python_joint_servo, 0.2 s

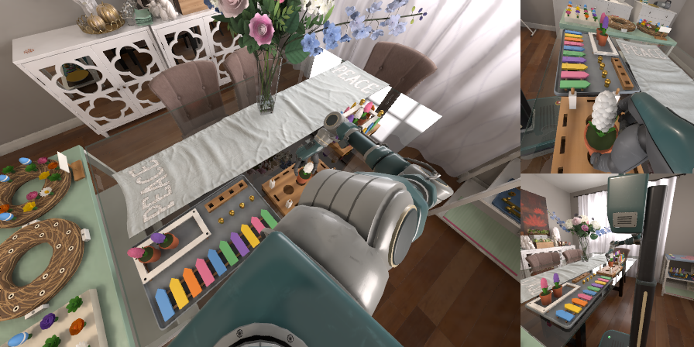R joints -37 50 33 85 100 -91 -73, 218 -446 121, -31 24 -92, 62 78 0, 34, tips 15 13 125, 15 79 126, 7 45 63, -10 43 56, -22 41 51. Torso joints 811. Base. Head -46 60. Camera 96 -54 755, 35 -35 -87, -72 -69 0
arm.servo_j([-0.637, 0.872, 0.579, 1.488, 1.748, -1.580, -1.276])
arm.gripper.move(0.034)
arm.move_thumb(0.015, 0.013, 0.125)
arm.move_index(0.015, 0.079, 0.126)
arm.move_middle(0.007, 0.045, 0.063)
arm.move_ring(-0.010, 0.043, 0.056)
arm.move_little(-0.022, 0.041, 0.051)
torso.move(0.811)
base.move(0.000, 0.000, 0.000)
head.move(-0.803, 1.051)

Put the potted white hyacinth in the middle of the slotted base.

arm.servo_j([-0.606, 0.887, 0.560, 1.438, 1.747, -1.584, -1.305])
arm.gripper.move(0.019)
arm.move_thumb(0.016, 0.026, 0.123)
arm.move_index(0.016, 0.067, 0.124)
arm.move_little(-0.021, 0.041, 0.051)
